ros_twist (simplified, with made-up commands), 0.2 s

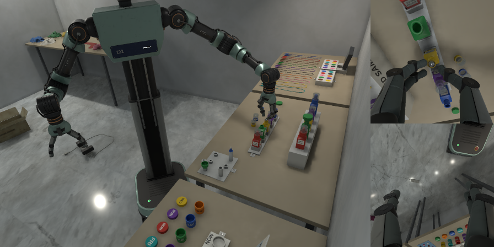R 410 -386 222, 0 0 -100, -21 98 0, 126, tips 0 -75 146, 12 74 147, -12 74 147. L 350 637 126, 0 0 -100, -92 -39 0, 20, tips 0 19 145, 12 -18 147, -12 -18 146. Base. Camera 1419 -7 897, -82 14 -55, 23 97 -9

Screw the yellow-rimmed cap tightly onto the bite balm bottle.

right_twist: {linear: {x: 0.000, y: 0.000, z: 0.000}, angular: {x: 0.00, y: 0.00, z: 0.00}}
right_gripper: {position: 0.126}
right_thumb: {thumb_x: 0.000, thumb_y: 0.000, thumb_z: 0.000}
right_index: {index_x: 0.000, index_y: 0.000, index_z: 0.000}
right_middle: {middle_x: 0.000, middle_y: 0.000, middle_z: 0.000}
left_twist: {linear: {x: -0.071, y: -0.018, z: 0.089}, angular: {x: 0.03, y: -0.03, z: 0.31}}
left_gripper: {position: 0.039}
left_thumb: {thumb_x: 0.000, thumb_y: 0.025, thumb_z: 0.000}
left_index: {index_x: 0.000, index_y: -0.025, index_z: 0.000}
left_middle: {middle_x: 0.000, middle_y: -0.030, middle_z: 0.000}
cmd_vel: {linear: {x: 0.000, y: 0.000}, angular: {z: 0.00}}
